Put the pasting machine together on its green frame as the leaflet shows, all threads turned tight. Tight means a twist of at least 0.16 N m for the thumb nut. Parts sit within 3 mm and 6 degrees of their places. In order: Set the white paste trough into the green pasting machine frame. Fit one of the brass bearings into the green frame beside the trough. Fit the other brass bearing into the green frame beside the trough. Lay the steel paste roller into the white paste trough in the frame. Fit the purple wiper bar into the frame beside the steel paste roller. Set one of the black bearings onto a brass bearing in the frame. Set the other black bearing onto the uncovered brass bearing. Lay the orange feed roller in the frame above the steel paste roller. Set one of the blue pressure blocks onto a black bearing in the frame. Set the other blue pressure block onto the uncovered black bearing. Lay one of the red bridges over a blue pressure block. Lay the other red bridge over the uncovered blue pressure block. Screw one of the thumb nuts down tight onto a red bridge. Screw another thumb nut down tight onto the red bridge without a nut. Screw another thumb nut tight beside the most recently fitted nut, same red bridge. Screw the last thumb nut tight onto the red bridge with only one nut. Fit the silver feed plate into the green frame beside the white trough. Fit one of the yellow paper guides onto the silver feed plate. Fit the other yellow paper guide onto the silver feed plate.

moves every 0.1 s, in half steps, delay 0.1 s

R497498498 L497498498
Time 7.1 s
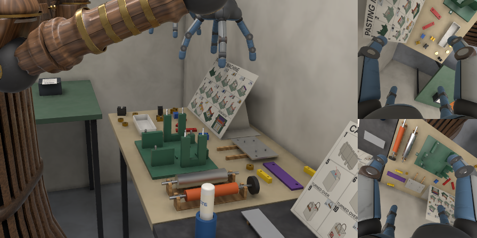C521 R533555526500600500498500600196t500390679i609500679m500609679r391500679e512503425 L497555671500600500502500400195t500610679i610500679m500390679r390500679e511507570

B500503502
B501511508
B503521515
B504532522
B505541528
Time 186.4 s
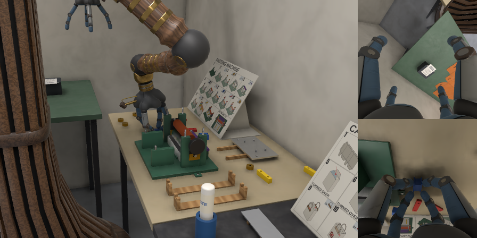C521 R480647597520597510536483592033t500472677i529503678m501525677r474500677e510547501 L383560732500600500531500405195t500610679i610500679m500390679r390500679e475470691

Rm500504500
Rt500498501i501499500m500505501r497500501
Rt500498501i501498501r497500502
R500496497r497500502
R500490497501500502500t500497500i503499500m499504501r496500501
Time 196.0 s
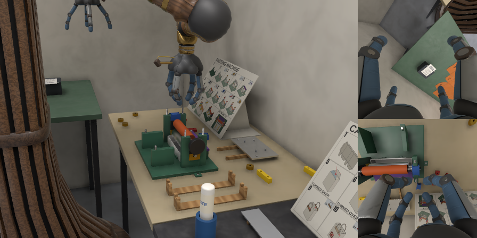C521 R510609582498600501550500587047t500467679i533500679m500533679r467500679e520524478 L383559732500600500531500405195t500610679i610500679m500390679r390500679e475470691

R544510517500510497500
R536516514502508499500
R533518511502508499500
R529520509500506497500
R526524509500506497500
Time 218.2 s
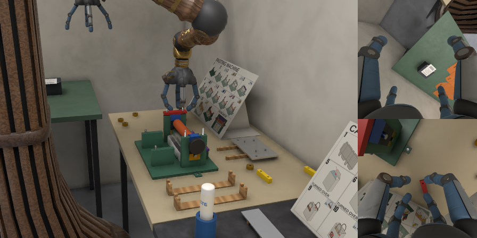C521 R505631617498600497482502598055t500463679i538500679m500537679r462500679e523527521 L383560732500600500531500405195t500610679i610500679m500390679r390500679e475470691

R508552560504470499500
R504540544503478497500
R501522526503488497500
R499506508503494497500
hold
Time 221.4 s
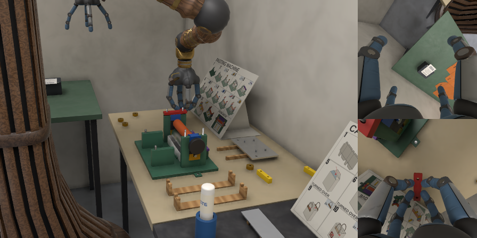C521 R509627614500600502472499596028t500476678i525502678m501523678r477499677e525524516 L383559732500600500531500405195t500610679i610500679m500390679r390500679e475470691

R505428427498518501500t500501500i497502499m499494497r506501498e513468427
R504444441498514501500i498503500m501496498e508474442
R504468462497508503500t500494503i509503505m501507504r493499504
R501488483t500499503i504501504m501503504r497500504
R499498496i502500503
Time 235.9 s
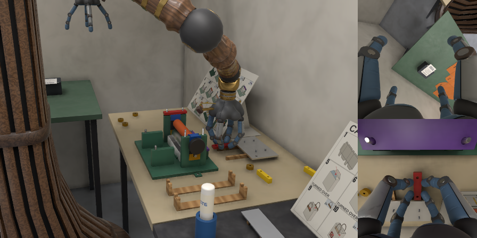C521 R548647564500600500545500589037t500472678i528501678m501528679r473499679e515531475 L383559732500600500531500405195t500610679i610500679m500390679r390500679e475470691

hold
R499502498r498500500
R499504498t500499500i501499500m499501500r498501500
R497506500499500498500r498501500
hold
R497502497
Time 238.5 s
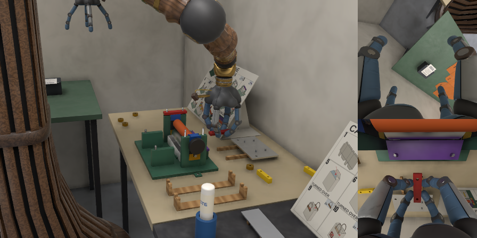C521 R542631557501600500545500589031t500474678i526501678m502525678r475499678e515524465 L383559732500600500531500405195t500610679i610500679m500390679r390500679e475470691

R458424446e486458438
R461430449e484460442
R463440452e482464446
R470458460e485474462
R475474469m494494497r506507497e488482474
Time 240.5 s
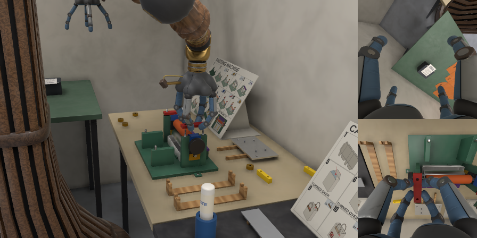C521 R517613525500600499545501589031t500474678i526501678m501525678r475499678e496509429 L383559732500600500531500405195t500610679i610500679m500390679r390500679e475470691

R497508500
R497508500
R497508500
R497508500
R500508500
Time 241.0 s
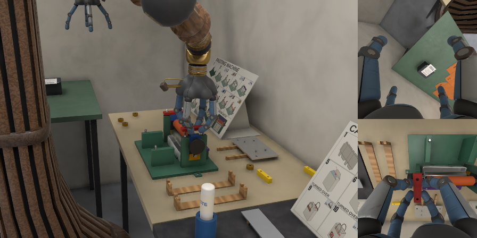C521 R517616525499600499545502589031t500474678i526501678m501525678r475499678e496510430 L383559732500600500531500405195t500610679i610500679m500390679r390500679e475470691

R500508500
R497508500
R497508500
R497508500
R497508500
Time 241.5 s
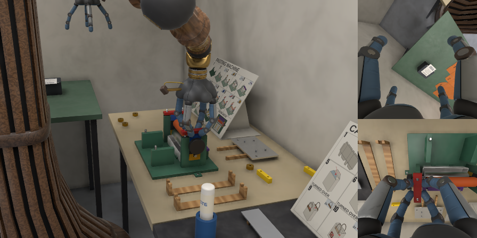C521 R517618525499600499545502589031t500474678i526501678m501525678r475499678e496512430 L383559732500600500531500405195t500610679i610500679m500390679r390500679e475470691

R499508498
R499508498
hold
hold
hold
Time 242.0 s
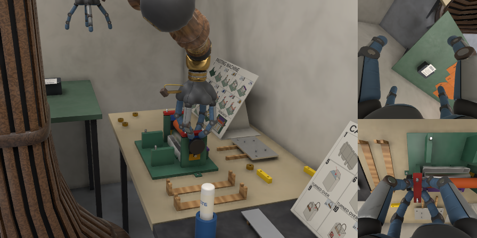C521 R517620525499600499545502589031t500475678i526501678m501525678r475499677e496513431 L383559732500600500531500405195t500610679i610500679m500390679r390500679e475470691

R499498498
hold
hold
hold
Rt501504498i494496497m496494497r505504498
Rt500502499i497498499m498498499r502502499
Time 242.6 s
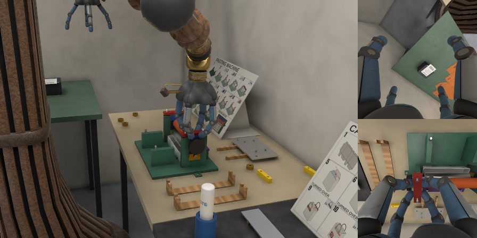C521 R517620525499600499545502589031t500475678i526501678m501525678r475499678e496513431 L383559732500600500531500405195t500610679i610500679m500390679r390500679e475470691

Rt500499500i501500500m500501500r499500500
R497500500m500501500
Rt500498500i502499500m499502500r498501500
Rt500497500i502499500m499502500r497501500
Rt500496500i503499500m499503500r496501500
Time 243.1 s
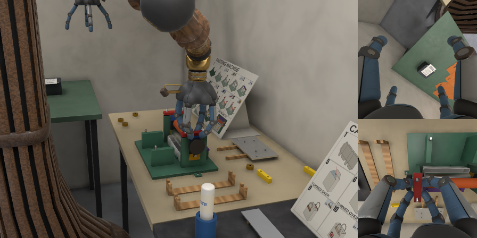C521 R517620525499600499545502589035t500472678i528502678m502527678r474499678e496513431 L383559732500600500531500405195t500610679i610500679m500390679r390500679e475470691

hold
Rm500503500r497500500
Ri502499501m499503501r498500501
R499498498t500499501r498500501
R499494498i502499500r498501501
R499488498t500499501
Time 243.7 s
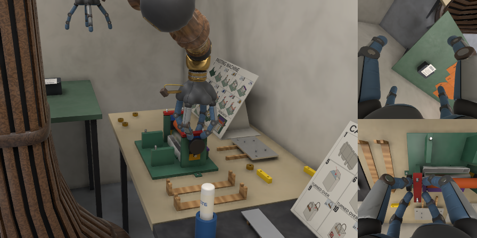C521 R517620525499600499545502589044t500468678i531500679m501532679r469499678e496513431 L383559732500600500531500405195t500610679i610500679m500390679r390500679e475470691

R499470498500498500500i501500500
R502452499t500501500i499500500m500499500r501500500
R518450500500494500500t500503499i497500499m500496499r504500499
R541458501500488500500t500501500i499500500m500499500r501500500
R564474503500480500500
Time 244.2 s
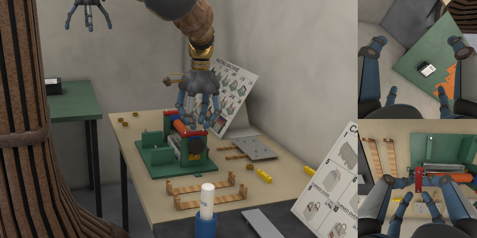C521 R519611525499600499543502590042t500469679i531500678m500531679r469500678e497508430 L383559732500600500531500405195t500610679i610500679m500390679r390500679e475470691

R579490499500476500500
R569502500502478499500
R548508500502484499500e521488518
R538514501502488499500
R540520500502488499500
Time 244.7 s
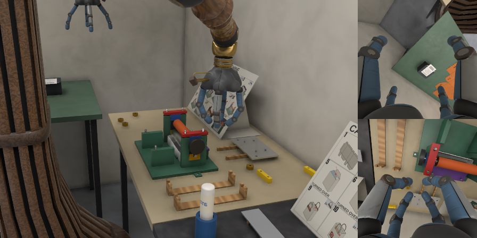C521 R538610525499600499524501597042t500469679i531500679m500530679r469500679e504501434 L383559732500600500531500405195t500610679i610500679m500390679r390500679e475470691

R537522500500488500500
R533522501500490500500
R537536500500488497500
R545554500500486497500
R552568502502484499500e520532541
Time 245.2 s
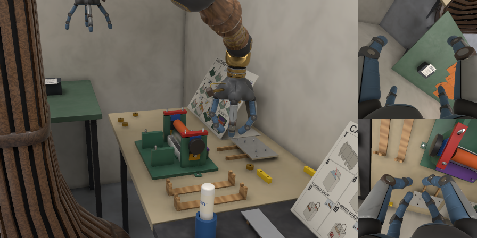C521 R548617525499600499514501599042t500469679i531500679m500530679r469500679e508504440 L383559732500600500531500405195t500610679i610500679m500390679r390500679e475470691

R557576501502482499500e521536548
R557578501502482499500e518542551
R552576499500484497500e515542551
R537562500500488497500
R520544501500494497500
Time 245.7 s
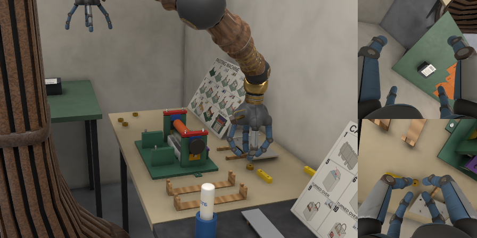C521 R565640526499600500496500600042t500469679i531500679m500530679r469500679e513514452 L383559732500600500531500405195t500610679i610500679m500390679r390500679e475470691

R507522499500498497500
R500506500
hold
hold
R500514500
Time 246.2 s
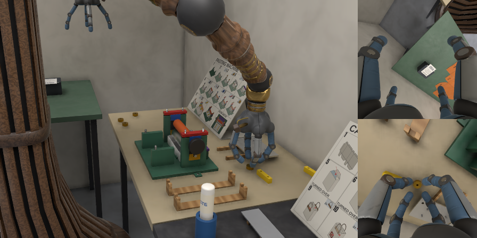C521 R567644526500600500494500600042t500469679i531500679m500530679r469500679e513518456 L383559732500600500531500405195t500610679i610500679m500390679r390500679e475470691

R501530502t500503500i498500500m500497500r502500500
R498530501t500505500i496500500m500495500r504500500
R497522500t500505500i496500500r504500500
R497512500t500505500i495500500m500495500r505500500
Rt500505500i495500500m500495500r505500500
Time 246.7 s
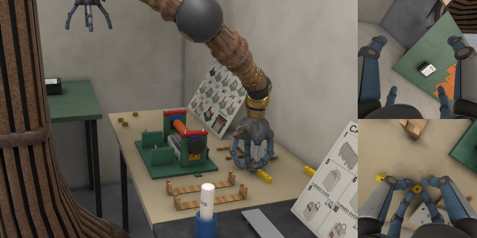C521 R567651526500600500494500600034t500474679i528500679m500527679r472500679e513522458 L383559732500600500531500405195t500610679i610500679m500390679r390500679e475470691

Rt500505500i495500500m499495500r505500500
Rt500505500i495500500m500495500r505500500
R499502498t500501500i495500500m500495500r505500500
Ri498500500m500500499r505500500
Rt500504498i496500498m500495498r504500498
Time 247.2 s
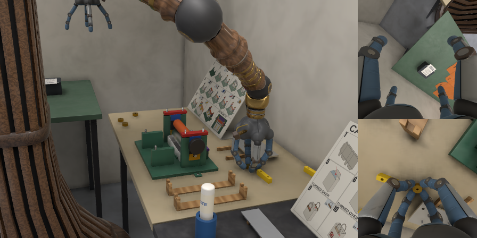C521 R567650527500600500494500600024t500478680i522500680m500521680r479500680e513522458 L383559732500600500531500405195t500610679i610500679m500390679r390500679e475470691

R497500497t500508496i492500495m500491495r508500495
R497484497t500510495i487500493m500486493r511500493e506488500
R496460498e508474491
R483436499502494499500i489499494m500488494e506460476
R467422499500486500500
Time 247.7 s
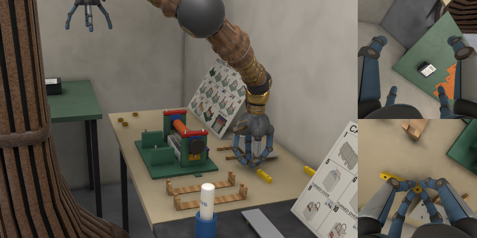C521 R566645527500600500494500600021t500480679i521500678m500521679r480500678e513519457 L383559732500600500531500405195t500610679i610500679m500390679r390500679e475470691

R449418500500480500500
R436420500500476500500
R433424500498474501500
R439430500500474503500e502444475
R452446500500480503500e502458485
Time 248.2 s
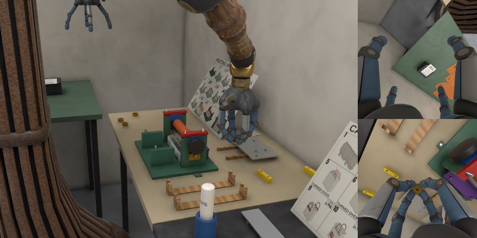C521 R552623527501600500473501596021t500480679i521500678m500521679r480500678e511505444 L383559732500600500531500405195t500610679i610500679m500390679r390500679e475470691

R463460500500484503500e499476490
R466468501501486502500e499480493
R465470499501486502500
R463474500498486501500
R465476499498486501500
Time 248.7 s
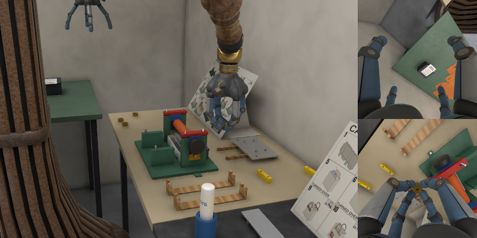C521 R541613527501600500458500591021t500480679i521500678m500521679r480500678e510495439 L383559732500600500531500405195t500610679i610500679m500390679r390500679e475470691

R463478500500486500500
R460480500500486500500m502488494r510501495
R457480500501484502500
R455482500501482502500
R460492500500484500500
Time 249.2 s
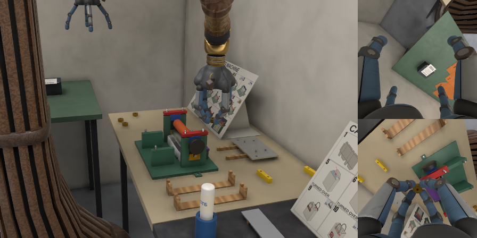C521 R531607527501600500446500584021t500480679i521500678m501521679r480500678e509490436 L383559732500600500531500405195t500610679i610500679m500390679r390500679e475470691

R469504501498488501500
R479518500498492501500e507506508
R489528499500496500500e505514509
R494520500
R497506500
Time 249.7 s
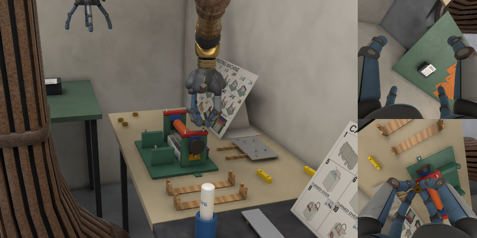C521 R525611527501600500439500579021t500480679i521500678m501521679r480500678e509491437 L383559732500600500531500405195t500610679i610500679m500390679r390500679e475470691

hold
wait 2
R497502500500498500500
R497506500498498501500
R499508498
R499508498
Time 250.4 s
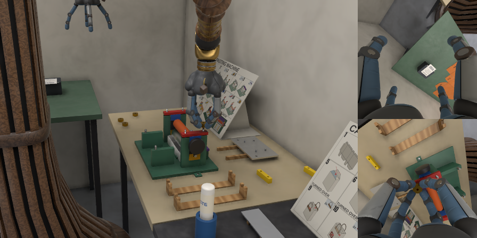C521 R525612528500600500438500578021t500480679i521500678m501521679r480500678e509492437 L383559732500600500531500405195t500610679i610500679m500390679r390500679e475470691

R497508500
R497506500
R499506498
R499508498
hold
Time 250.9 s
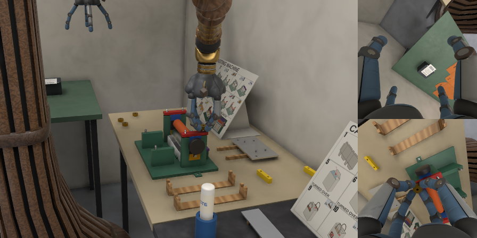C521 R525615528500600499438500578021t500480679i521500678m501521679r480500678e510494438 L383559732500600500531500405195t500610679i610500679m500390679r390500679e475470691

R499498498
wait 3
Ri489499495m500488494
hold
R497500500500502500500
R497500500500532500500
R499500498500572500500
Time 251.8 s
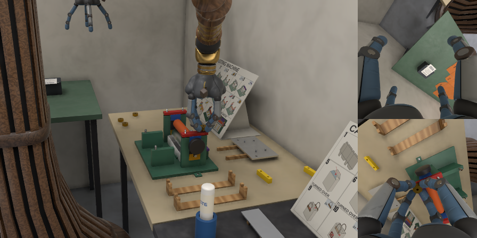C521 R525615528500600499438500579021t500480679i521500678m501521679r480500678e509494438 L383559732500600500531500405195t500610679i610500679m500390679r390500679e475470691

R499500498502596499500
R497500500502602499500
R497500500500602500500e462566491
R497500500500602500500
R497500500499602498500
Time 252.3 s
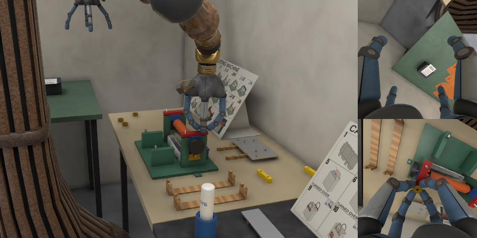C521 R525615528499600500519500598021t500480679i521500678m501521679r480500678e499510433 L383559732500600500531500405195t500610679i610500679m500390679r390500679e475470691

R497500500499602498500
R497500500500600500500e456568504
R497500500500600500500
R499500498499602498500
R497500500499602498500i489500494r510499495
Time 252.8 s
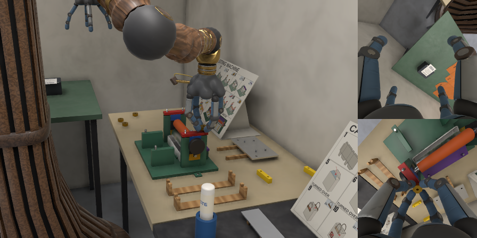C521 R525615528499600500592501538021t500480679i521500679m501521679r480500678e485530432 L383559732500600500531500405195t500610679i610500679m500390679r390500679e475470691

R497500500499602498500e453570525
R499500498499600498500
R499500498499600498500
R499500498499602498500
R499500498499602498500e449568551
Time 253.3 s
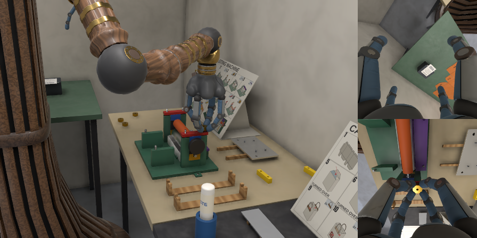C521 R525615528499600500583501444021t500480679i521500678m501521679r480500678e470550439 L383559732500600500531500405195t500610679i610500679m500390679r390500679e475470691

R499500498499600498500
R499500498499600498500e449562563
R499500498499602498500t500508496i490500495m500489494r509500495
R499500498499602498500t500503499i496500498m500495498r504500498e451556575
R499500498497600500500t500499500i501500500m500501500r500501500
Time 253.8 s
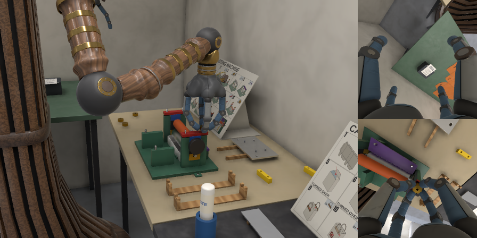C521 R525615528500600500499500400021t500480679i521500678m500520679r480500678e453569455 L383559732500600500531500405195t500610679i610500679m500390679r390500679e475470691

R499500498497570500500i501500500r499500500
Rt500499500i502500500m500502500r499500500
R499500498500504500500t500498500i502500500m500502500r498499500
Rt500496500i504500500m500504500r496499500
Rt500495500i504500500m500505500r495500500
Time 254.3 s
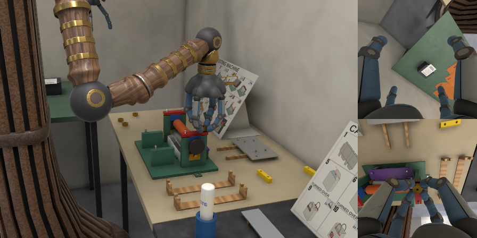C521 R525615528499600500449499414026t500477679i523500679m501523679r477500679e446577468 L383560732500600500531500405195t500610679i610500679m500390679r390500679e476470691

hold
R499498498499498498500m499502500
R499498498500466500500e522482467
R497500497500424500500
R499500496500402500500e556446421
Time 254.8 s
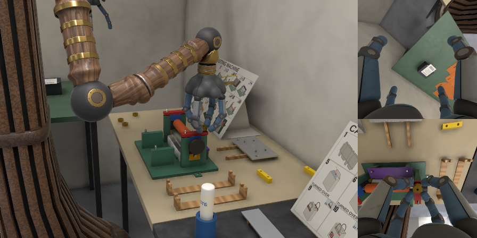C521 R525615528499600499459499409036t500472679i527500679m500528679r473500679e448575465 L383560732500600500531500405195t500610679i610500679m500390679r390500679e476470691

R499500498503396500500
R499498498504394502500e561434430
R497498497501396502500
R499498498501396502500e564428446
R499498498501396502500
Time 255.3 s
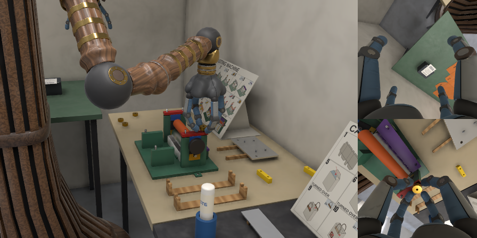C521 R525615528500600499544499410036t500472679i527500679m500528679r472500679e464558445 L383559732500600500531500405195t500610679i610500679m500390679r390500679e475470691

R499498498501396502500
R499498498503396503500e560424466
R499498498503396503500
R499498498501398502500
R499498498503398500500e556422485
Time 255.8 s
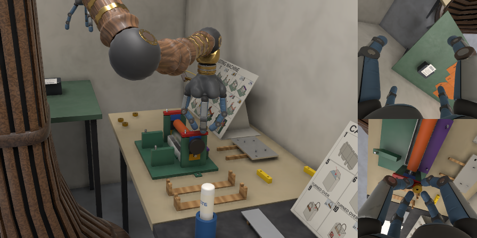C521 R525615528500600499600501501036t500472679i527500679m500528679r472500679e480537434 L383559732500600500531500405195t500610679i610500679m500390679r390500679e475470691

R497498500503396500500
R499498498501396502500
R499498498501396502500
R499498498500396500500
R499498498500398500500e550430515
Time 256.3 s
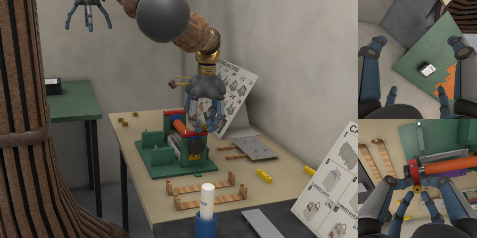C521 R525615528500600500553500585036t500472679i527500679m500528679r472500679e495517432 L383559732500600500531500405195t500610679i610500679m500390679r390500679e475470691

R497498500501398502500
R497498500501396502500
R499498498500396500500
R499498498500396500500e544432528
R497498500501396502500
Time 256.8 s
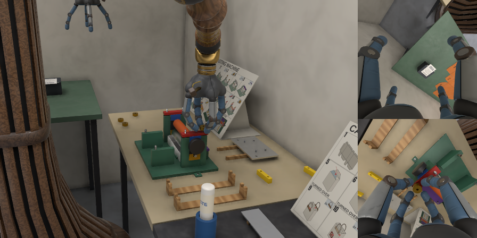C521 R525615528500600499456501590036t500472679i527500679m500528679r472500679e507498436 L383559732500600500531500405195t500610679i610500679m500390679r390500679e475470691

R499498498501396502500
R499500498500398500500
R499498498500398500500t500502499m500499500r501500500
R497498500500396500500t500506499i496500500m500495500r505500500e535440546
R497498500500396500500
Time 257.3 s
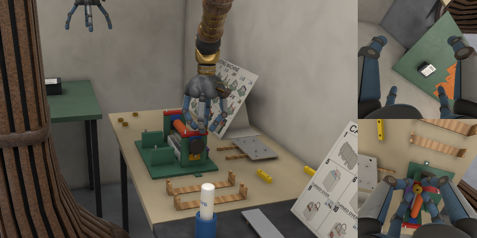C521 R525615528500600500401500511035t500473679i527500679m500527679r473500679e517481446 L383559732500600500531500405195t500610679i610500679m500390679r390500679e475470691

R499498498501396502500t500504500i495500500m500495500r505500500
R499498498501398502500t500504500i495500500m500494500r505500500
R497500497500430500500t500499500i495500500m500497500r505500500
R496502495500474500500i500501500m500500499r506500500e501504502
R496502495502522499500t500503499i496500498m501494497r505500498e481542461 Le502500496
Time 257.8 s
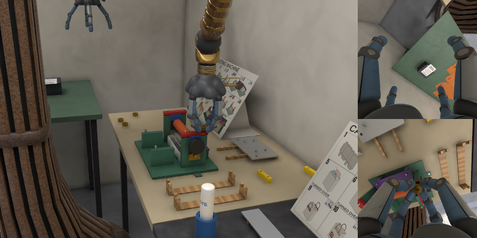C521 R525615528500600500430500429024t500478679i522500679m499522680r479500680e524468458 L383559732500600500531500405195t500610679i610500679m500390679r390500679e475470691

R499502496502562499500t500508497i490500495m501488495r510501494
R499500496500586500500t500511495i484500492m500484492r515500491
R499500496500598500500t500511495i485501492r515500491
R500500497500604500500
R499500496500606500500
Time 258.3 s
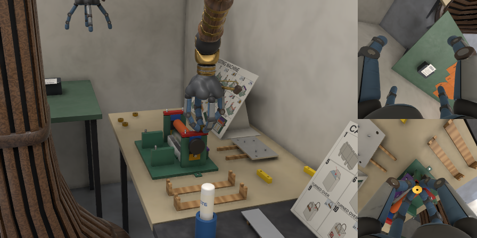C521 R524616528500600500403500478021t500479679i521499679m500519679r480500679e517480446 L383559732500600500531500405195t500610679i610500679m500390679r390500679e475470691

R499500496499606498500
R499500496499604498500
R499500496500604500500
R497500497500606500500i487500493m500485492r514499492
R497500497500606500500
